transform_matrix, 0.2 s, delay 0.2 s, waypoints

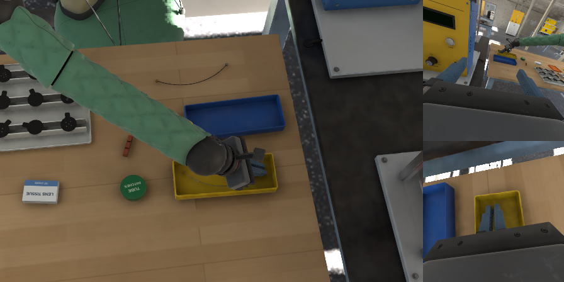R 830 -624 21, 52 43 -74, 63 -77 0, 6. L 567 -4 255, 55 -83 -12, -83 -56 4, 110. Camera 880 -1148 1297, -13 38 -91, 88 46 7
right matrix: 0.571 0.635 0.521 0.830 0.467 -0.773 0.429 -0.624 0.675 -0.002 -0.738 0.021; gripper: 0.006
left matrix: 0.098 -0.830 0.549 0.567 -0.081 -0.556 -0.827 -0.004 0.992 0.036 -0.122 0.255; gripper: 0.110

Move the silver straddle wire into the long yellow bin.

right matrix: 0.571 0.641 0.513 0.830 0.476 -0.768 0.429 -0.624 0.669 -0.001 -0.743 0.021; gripper: 0.016
left matrix: 0.097 -0.830 0.549 0.567 -0.080 -0.556 -0.827 -0.004 0.992 0.036 -0.121 0.255
